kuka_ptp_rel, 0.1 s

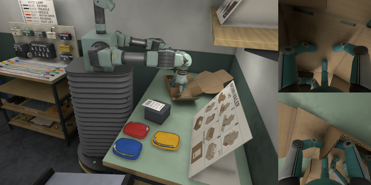R joints 95 18 -110 83 -106 87 125, 536 -81 30, -4 0 -100, -3 100 0, 1, tips 0 -11 132, 6 4 132, -5 5 132. L joints 80 15 -90 75 -127 96 78, 568 34 4, 4 -8 -100, 69 72 -3, 46, tips 0 31 133, 26 -16 132, -27 -15 132. Torso joints 308. Base. Camera 282 -1164 645, -1 87 -49, 100 2 1

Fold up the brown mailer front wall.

R: PTP_REL {A1 -0.02, A2 0.08, A3 -0.02, A4 0.05, A5 -0.01, A6 -0.02, A7 -0.02}
R: GRIP(0.0)
L: PTP_REL {A1 -0.01, A2 -0.03, A3 0.00, A4 -0.08, A5 0.02, A6 -0.01, A7 -0.05}
L: GRIP(54.4)
